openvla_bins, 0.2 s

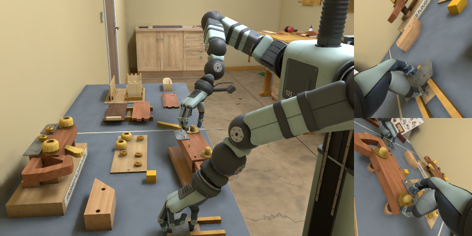R 51 24 990, -3 97 25, -79 13 -59, 44, tips 13 11 104, 20 68 105, 5 68 105, -8 34 53. L 7 243 685, 0 93 37, 100 -3 7, 37, tips 12 -14 105, 20 -64 106, 5 -64 106, -9 -34 55. Base. Camera 1357, 0 -93 -37

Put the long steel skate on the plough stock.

119 117 125 129 127 128 168 128 127 128 128 129 128 128 129 128 128 128 129 129 128 128 128 127 127 70 128 129 127 128 129 127 128 128 128 128 128 128 128 128 128
